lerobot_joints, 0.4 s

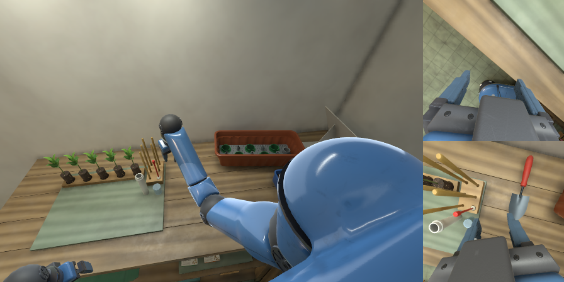R joints 4 31 97 -1 -111 1, 638 -260 189, 29 -3 -96, -10 -99 0, 55. L joints 1 0 121 0 -106 -1, 466 219 77, 26 0 -97, 0 -100 0, 94. Torso joints 661. Base. Camera 95 -52 793, 57 -46 -68, -62 -78 0
{"right_j1.pos": 4.3, "right_j2.pos": 31.5, "right_j3.pos": 96.7, "right_j4.pos": -0.7, "right_j5.pos": -111.0, "right_j6.pos": 1.3, "right_grip.pos": 59, "left_j1.pos": 0.5, "left_j2.pos": -0.2, "left_j3.pos": 120.9, "left_j4.pos": 0.0, "left_j5.pos": -105.7, "left_j6.pos": -0.6, "left_grip.pos": 100, "t1.pos": 661.4, "forward.pos": 0.0, "left.pos": 0.0, "turn_left.pos": 0.0}

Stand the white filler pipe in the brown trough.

{"right_j1.pos": -6.0, "right_j2.pos": 31.8, "right_j3.pos": 96.3, "right_j4.pos": -0.7, "right_j5.pos": -108.8, "right_j6.pos": 2.3, "right_grip.pos": 59, "left_j1.pos": 0.6, "left_j2.pos": -0.2, "left_j3.pos": 120.9, "left_j4.pos": 0.1, "left_j5.pos": -105.7, "left_j6.pos": -0.6, "left_grip.pos": 100, "t1.pos": 661.4, "forward.pos": 0.0, "left.pos": -0.1, "turn_left.pos": 0.0}
